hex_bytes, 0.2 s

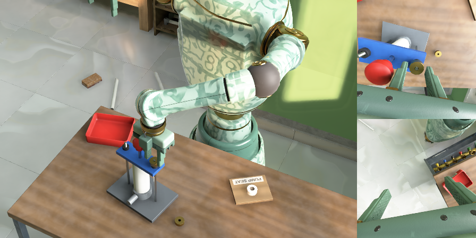R -256 1059 1627, 0 100 0, 74 0 -67, 110. L -59 1176 1030, 0 100 0, 79 0 -61, 36. Base. Camera 1394, 1 70 71, 100 -1 0

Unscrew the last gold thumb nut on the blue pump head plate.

80080080080080080000080A80387980680C80AAC1800800800
